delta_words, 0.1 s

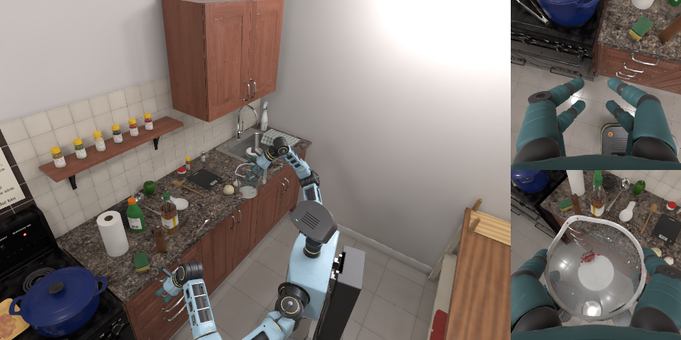R 16 856 1220, -65 76 3, 2 -2 100, 112, tips 19 -67 128, 19 67 129, -19 60 133, -19 -62 132. L -291 1051 683, -53 82 21, 37 0 93, 30, tips 19 23 131, 19 -23 131, -19 -23 131, -19 23 131. Base. Camera 2231, 3 57 82, 100 -6 0

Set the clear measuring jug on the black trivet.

R right 0 close 10t499519505i501470505m501441496r502561497 L right 0 close 1t500500500i500500501m500500501r500500500 B554502525
